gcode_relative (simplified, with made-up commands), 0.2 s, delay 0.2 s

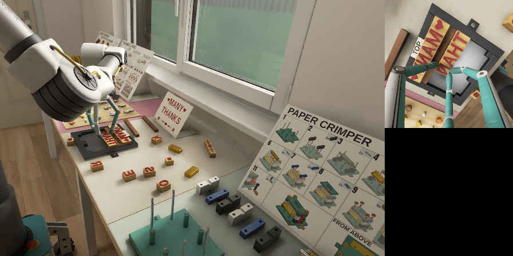R 382 -13 33, 0 0 -100, -100 0 0, 23, tips 0 -36 200, 7 5 199, -7 5 200. Base. Camera 140 -860 495, 56 70 -44, 80 -59 9

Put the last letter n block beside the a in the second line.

G91 G1 X0.0 Y0.0 Z0.0 A0.0 B0.0 C0.0 S45.6
M100 (thumb) 0.0 -3.6 0.0
M100 (index) 2.0 0.8 -1.4
M100 (middle) -2.0 0.7 -1.4
